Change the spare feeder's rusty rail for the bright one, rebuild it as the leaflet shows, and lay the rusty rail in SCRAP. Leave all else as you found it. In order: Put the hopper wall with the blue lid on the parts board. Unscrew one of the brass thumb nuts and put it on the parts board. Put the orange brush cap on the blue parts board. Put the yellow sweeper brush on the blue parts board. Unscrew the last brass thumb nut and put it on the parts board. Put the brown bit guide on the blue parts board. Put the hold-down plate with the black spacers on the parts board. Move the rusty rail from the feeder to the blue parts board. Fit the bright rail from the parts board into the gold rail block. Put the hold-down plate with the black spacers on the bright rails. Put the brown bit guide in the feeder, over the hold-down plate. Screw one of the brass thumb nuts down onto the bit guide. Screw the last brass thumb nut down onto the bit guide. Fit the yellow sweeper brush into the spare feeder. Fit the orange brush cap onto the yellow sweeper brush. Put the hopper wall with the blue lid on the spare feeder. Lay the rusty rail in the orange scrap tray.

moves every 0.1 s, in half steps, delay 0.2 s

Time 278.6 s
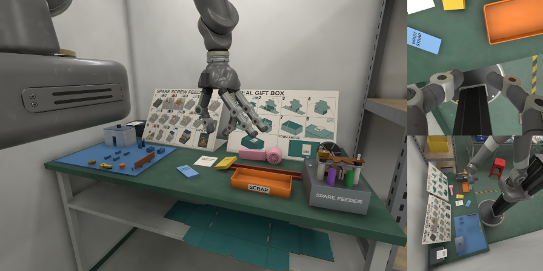C516 R505537399501600500587499450030t500472676i530622659m500526678r470622659e464385363

R400498534500422500500
R397500534500420500500
R397500534500420503500
R396500533500422503500
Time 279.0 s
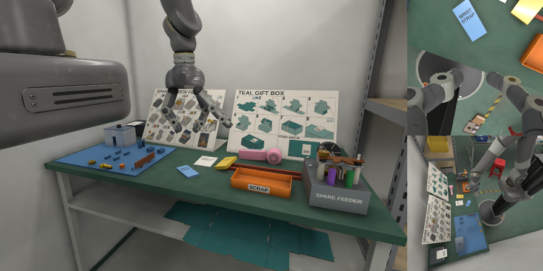C516 R482537406501600500599499511030t500472676i530622659m500526678r470622659e457383362

R399502533500422503500
R399504533499420501500
R400514534500420500500
R402526533501420501500
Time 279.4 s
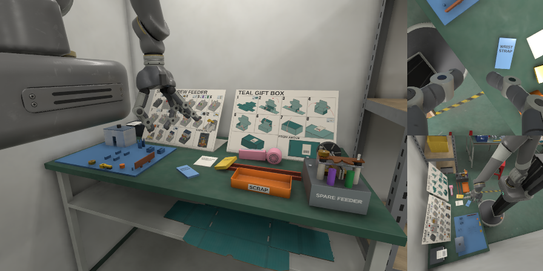C516 R459537414500600499574500567030t500472676i530622659m500526678r470622659e452383364

R406536531500420503500e492528548
R410542530500422503500e491534555
R410548530501422501500e480540558
R407550530501420501500
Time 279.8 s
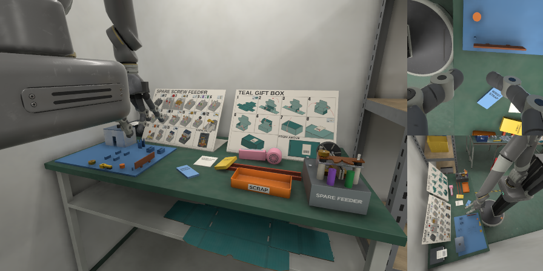C516 R438545421500600499520501598030t500472676i530622659m500526678r470622659e448389375

R407548530501420501500
R410548530501422501500
R410548530501422501500
R410548530501420501500
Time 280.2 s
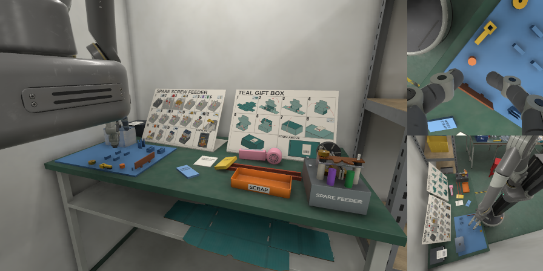C516 R420554428500600500466500594030t500472676i530622659m500526678r470622659e443397385

R411546528501422501500
R418542527503430500500
R438532521503446500500
R458522515501464501500
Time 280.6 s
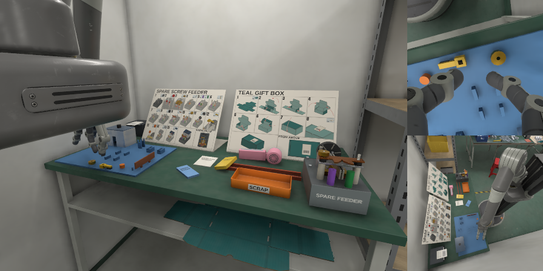C516 R400565434500600499418500557030t500472676i530622659m500526678r470622659e436410396

R482510507501482501500
R496502501
hold
hold
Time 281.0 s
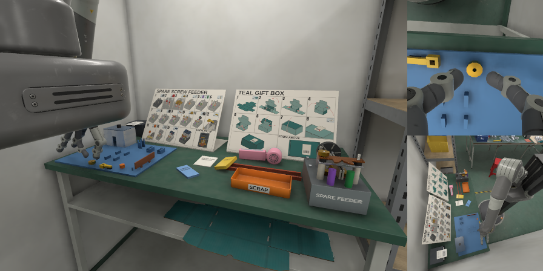C516 R392569437500600500407500536030t500472676i530622659m500526678r470622659e432417401

R500514500500500500500
R500528500
R500530500
R501520499
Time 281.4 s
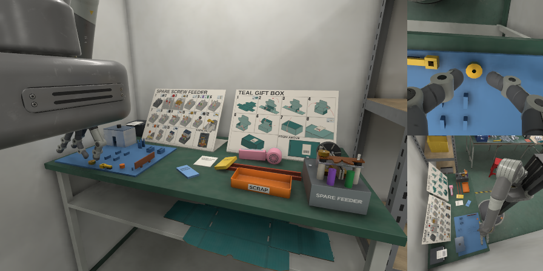C516 R392572437500600500407500536030t500472676i530622659m500526678r470622659e431418401

R501510499
hold
hold
hold
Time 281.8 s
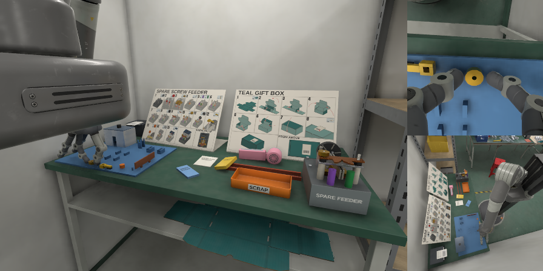C516 R392575437500600500407500536030t500472676i530622659m500526678r470622659e430422403

Rt500504500i500502498m500495500r500502498
hold
Rt500504500m500495500
Rt500504500m500495500r500503497
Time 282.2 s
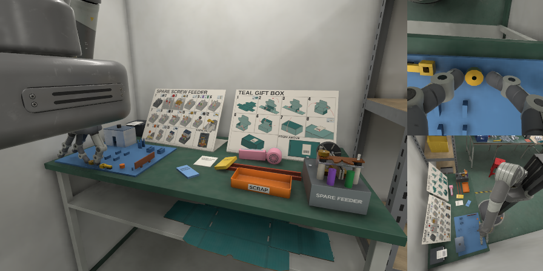C516 R392575437500600500407500536025t500474676i530622660m500523678r470622660e430422403

Rt500501500m500497499
Rt500504499i500501499m500491497r500501499
Rt500508497i500497503m500486494r500497502
Rt500509496i500493506m500485494r500494505
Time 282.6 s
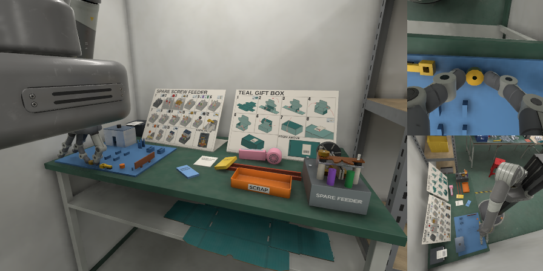C516 R392575437500600500407500536023t500475676i530621660m500521678r470621661e430421403

R500492500t500510497i500492506r500493506
R500476500t500510497i500492506r500495504
R504458499i500493505r500495503
R511438497i500493504r500496503
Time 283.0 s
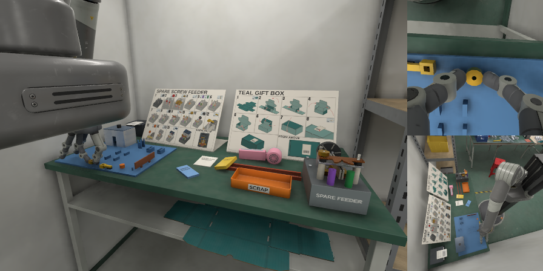C516 R392574437500600500407500536021t500476676i530614666m500520677r470613667e430421403

R532434490500498500500
R562444479500494500500i500496502r500496503
R584454473497494500500i500494503r500499501
R593460470497494500500i500493504
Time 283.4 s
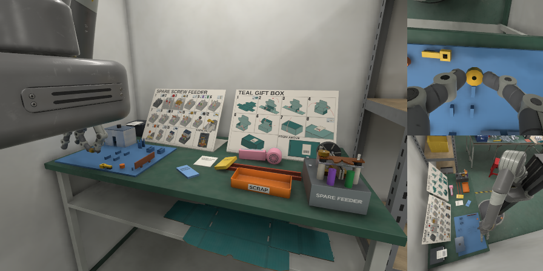C516 R397561435500600501406500535021t500476676i530606671m500520677r470609670e435412397

R594462469500494500500
R593462467500494500500i500495503
R593462470499492499500
R596462470499492499500
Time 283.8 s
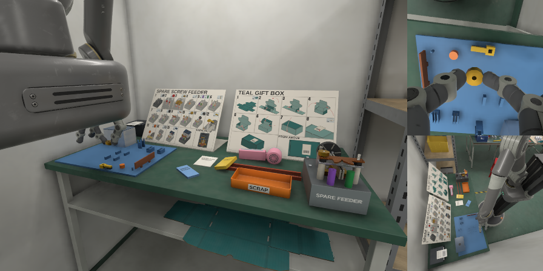C516 R417552428500600501405499530021t500476676i530599675m500520677r470607671e449401388

R594462469497494500500
R594464469497494500500
R594468469499494499500
R594474469499494499500
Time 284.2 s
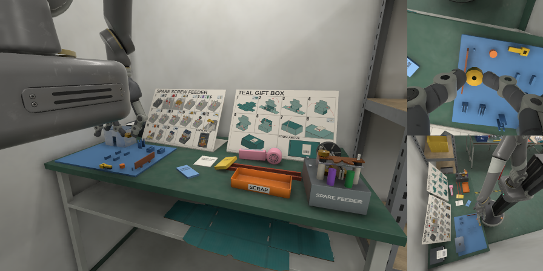C516 R438544421500600500403499524021t500476676i530597676m500520677r470606671e462392375

R597482469499494499500
R598490467500494500500
R601494467500494500500
R601496467499494499500
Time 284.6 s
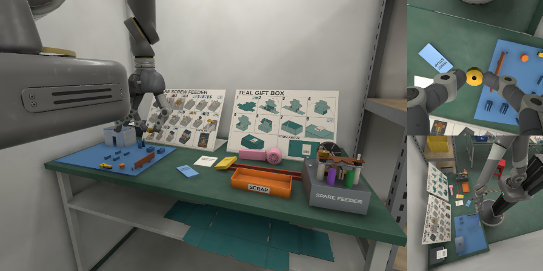C516 R460539414500600500402500519021t500476676i530597676m500520677r470606671e471387362

R601498467499494499500
R600498469499494499500
R600496466500494500500e543504458
R600496466500494500500e542506457
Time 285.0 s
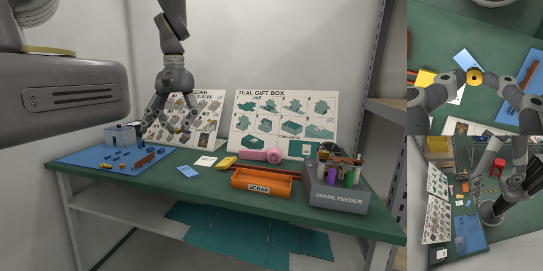C516 R485538405500600500401500514021t500476676i530597676m500520677r470606671e483386351

R601496467500494497500e538508461
R600498469500494497500e535510464
R600496469500494500500
R600496466500492500500
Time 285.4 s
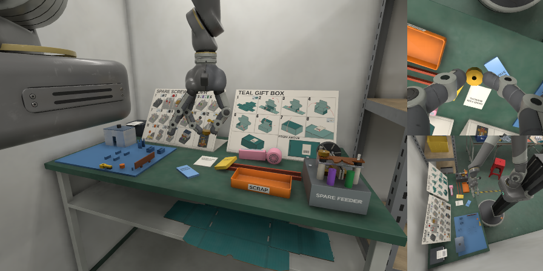C516 R507537398500600500400500509021t500476676i530597676m500520677r470606671e492388341

R601496464499494499500
R600498466500494497500
R600498469500494497500
R601498467499494499500
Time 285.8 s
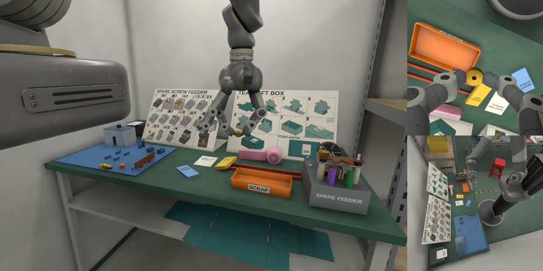C516 R530536390499600500400499503021t500476676i530597676m500520677r470606671e500392333

R601496467500494500500
R600496466501494499500t500510496i500500499m500487496
R600496466500494497500
R600496469499492499500
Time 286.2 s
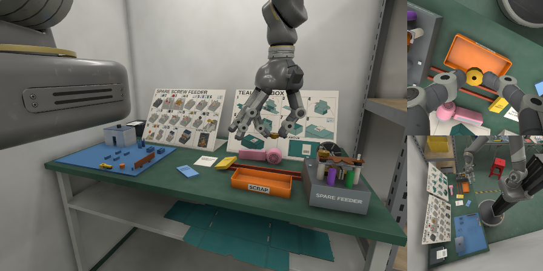C516 R550536383499600500400499499021t500476676i530597676m500520677r470606671e506396328

R600498469500492500500i500498501
R601500467501494499500
R598500467500494497500
R594502469499494499500
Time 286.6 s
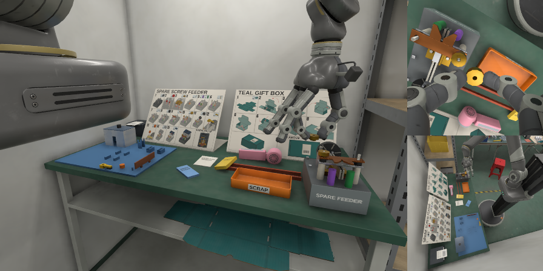C516 R572535375499600500400499493021t500477675i530596676m500521678r470606671e515404323

R577504475
R556504482500498497500
R534500488500498497500
hold
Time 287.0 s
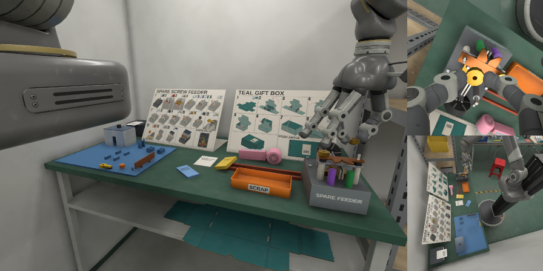C516 R592536368499600500401499489021t500477675i530594677m500521678r470606671e523415321

hold
hold
R500500500
R500508500
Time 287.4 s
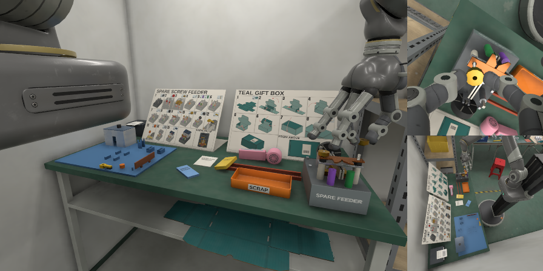C516 R594536368500600500401500488021t500477675i530594677m500521678r470606671e524415320

R501524501
R500528503500500503500
R500522503
R500516500
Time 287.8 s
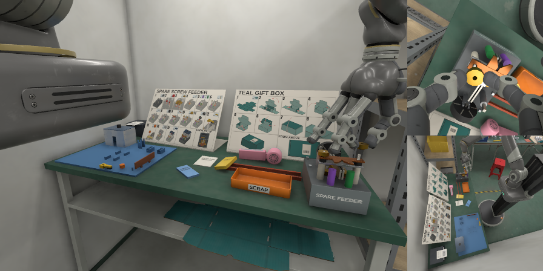C516 R594539368499600500401499488021t500477675i530594677m500521678r470606671e525417321

R499512499
R500510500
R500512500
R500510500
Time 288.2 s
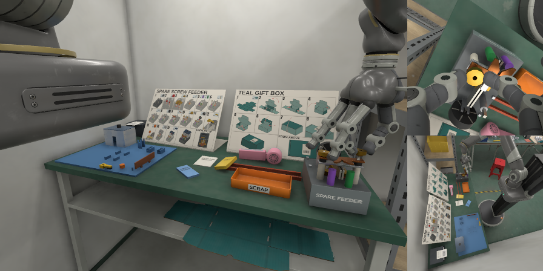C516 R594543368498600500401498488021t500477675i530594677m500521678r470606671e527420321

hold
hold
R499502499500510497500t500510497m500483494
R499502499500524497500
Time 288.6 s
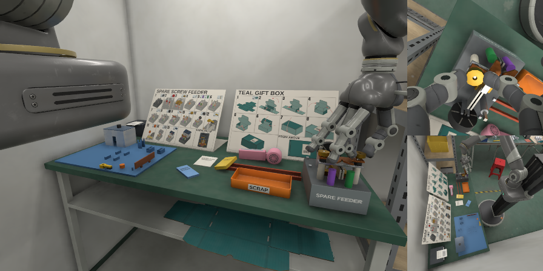C516 R594544368499600500401499488021t500477675i530594677m500521678r470606671e527421321

R497500500501544499500m500482494
R499500501500566500500t500511496e497494509
R500500500500584500500
R500502500500598500500
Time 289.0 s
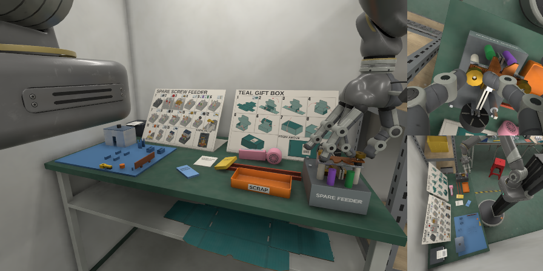C516 R594544368500600500402500522020t500476675i530594677m500520678r470606671e526419323

R500502500500604500500
R500502500500604500500
R500500500500604500500
R500500500500606500500
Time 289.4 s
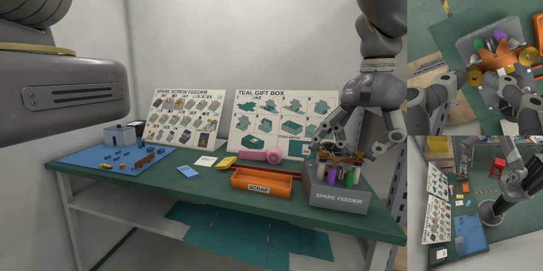C516 R594544368500600500438500579020t500477675i530594677m500520678r470606671e525417327

R500502500500608500500
R500502500500608500500
R500500500500610500500
R501500499500610500500
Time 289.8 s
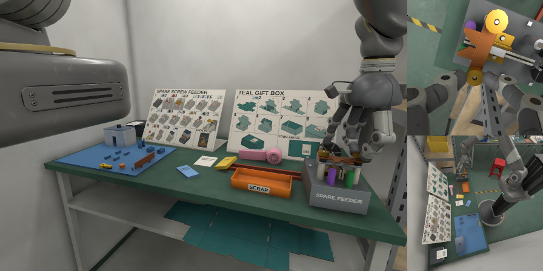C516 R594544368500600500516500599020t500477675i530594677m500520678r470606671e523415335

R501502499500608500500
R500502500500608500500
R500500500500608500500
R500500500500608500500
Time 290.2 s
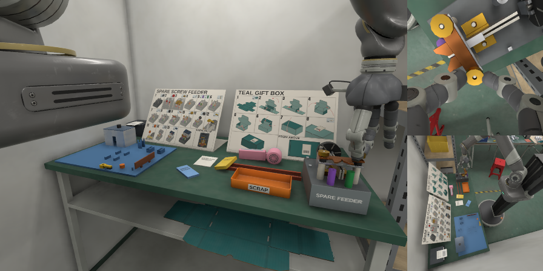C516 R594545368500600500585500553019t500477675i530594677m500519678r470606671e520415343

R500502500500608500500
R500502500500608500500
R500500500500608500500e489506528
R500502500500610500500
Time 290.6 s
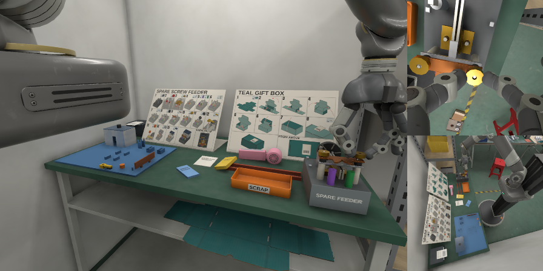C516 R594545368500600500592500461019t500477675i530594677m500519678r470606671e517416353

R499502499500608500500
R499502499500608500500
R499502499500608500500
R499502499500608500500
